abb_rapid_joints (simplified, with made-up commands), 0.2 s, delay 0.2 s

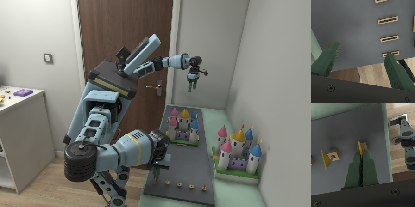R joints 112 96 -95 136 88 -81 -40, 304 -393 918, 0 8 -100, -98 17 1, 2. L joints 137 39 -99 75 -74 100 1, 577 286 1115, 0 0 -100, -58 -82 0, 74. Torso joints 427. Base. Camera 258 -1063 1570, 4 92 -40, 100 -2 5
T_ROB_R: MoveAbsJ [111.5,95.9,-94.9,136.4,87.8,-81.4,-39.6], v10, fine, tool0;
T_ROB_R: g_MoveTo 2.5;
T_ROB_L: MoveAbsJ [137.1,39.1,-99.1,74.9,-74.3,99.5,0.5], v10, fine, tool0;
T_ROB_L: g_MoveTo 74.0;
Set_torso [427.1];
Set_base [0.0,0.0,0.0];

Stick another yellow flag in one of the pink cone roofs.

T_ROB_R: MoveAbsJ [117.8,95.4,-88.9,137.1,96.1,-90.0,-38.1], v300, fine, tool0;
T_ROB_R: g_MoveTo 0.5;
T_ROB_L: MoveAbsJ [137.5,39.1,-98.9,74.8,-74.3,99.8,0.5], v10, fine, tool0;
Set_torso [424.9];
